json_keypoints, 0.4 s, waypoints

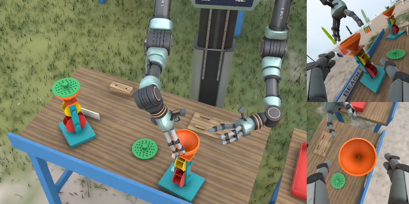R 632 -131 1087, -6 47 -88, 99 10 -1, 126, tips 0 -73 145, 12 71 146, -12 71 146. L 552 14 1019, 42 -90 -10, -78 -30 -55, 110, tips 0 64 145, 12 -62 147, -12 -63 147. Base. Camera 1485 -106 2153, -69 -10 -72, -13 99 -1
{"right": {"points": [639.0, -187.5, 1193.1, 559.1, -138.8, 1088.4, 704.4, -123.7, 1086.5], "thumb": [0.0, -72.8, 145.0], "index": [11.5, 71.2, 146.5], "middle": [-11.5, 71.0, 146.3]}, "left": {"points": [501.8, 122.8, 1031.6, 501.4, -4.7, 983.4, 602.3, 33.6, 1055.0], "thumb": [0.0, 63.9, 145.1], "index": [11.5, -62.4, 146.7], "middle": [-11.5, -63.0, 146.7]}, "base": [0.0, 0.0, 0.000]}

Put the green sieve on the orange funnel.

{"right": {"points": [639.4, -190.3, 1199.6, 559.3, -141.5, 1095.1, 704.6, -126.3, 1092.9], "thumb": [0.0, -72.4, 145.1], "index": [11.5, 70.9, 146.6], "middle": [-11.5, 70.2, 146.3]}, "left": {"points": [501.9, 122.7, 1031.8, 501.3, -4.9, 983.2, 602.5, 33.5, 1055.1], "thumb": [0.0, 64.1, 145.1], "index": [11.5, -62.4, 146.6], "middle": [-11.5, -63.4, 146.5]}, "base": [0.0, 0.0, 0.001]}
